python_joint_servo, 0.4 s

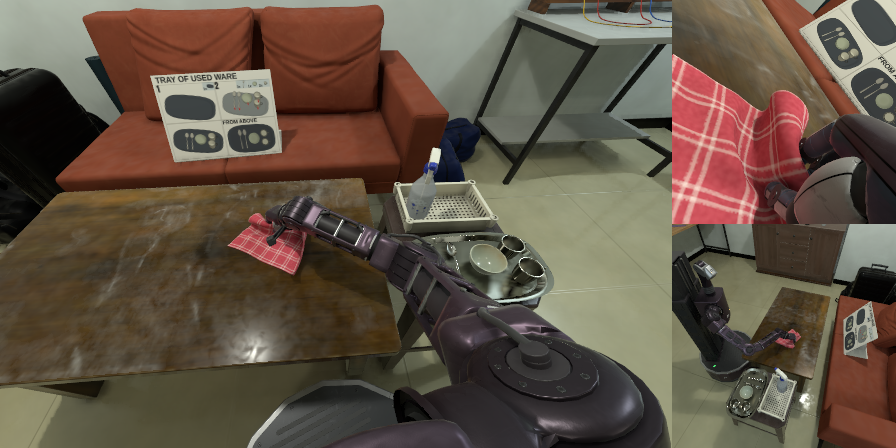R joints 44 24 -51 80 28 -53 27, 614 -68 12, 14 4 -99, 94 30 15, 0, tips 19 45 99, 18 56 106, 3 43 103, -10 44 102, -24 46 92. Torso joints 305. Base. Head -24 49. Camera 120 -33 573, 60 -27 -75, -41 -91 0
arm.servo_j([0.774, 0.415, -0.897, 1.388, 0.485, -0.931, 0.470])
arm.gripper.move(0.000)
arm.move_thumb(0.019, 0.045, 0.099)
arm.move_index(0.018, 0.056, 0.106)
arm.move_middle(0.003, 0.043, 0.103)
arm.move_ring(-0.010, 0.044, 0.102)
arm.move_little(-0.024, 0.046, 0.092)
torso.move(0.305)
base.move(0.000, 0.000, 0.000)
head.move(-0.420, 0.851)

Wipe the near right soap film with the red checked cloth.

arm.servo_j([0.718, 0.672, -0.851, 1.497, 0.733, -0.964, 0.324])
arm.move_thumb(0.017, 0.061, 0.089)
arm.move_index(0.017, 0.035, 0.098)
arm.move_middle(0.003, 0.037, 0.100)
arm.move_ring(-0.010, 0.045, 0.102)
base.move(0.000, 0.000, -0.001)
